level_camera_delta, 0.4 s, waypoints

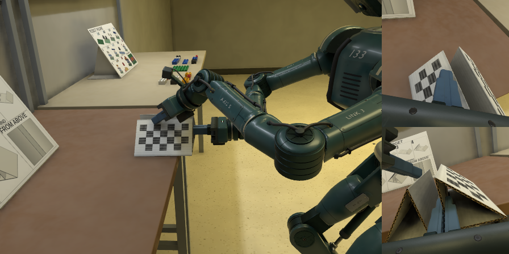R -28 380 966, -100 1 8, 8 6 100, 2. L -109 326 920, -69 57 44, 54 0 84, 0. Base. Camera 414, -2 36 93, 100 4 0

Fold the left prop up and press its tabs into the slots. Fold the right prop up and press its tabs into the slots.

R500513498504500499498 L500499500
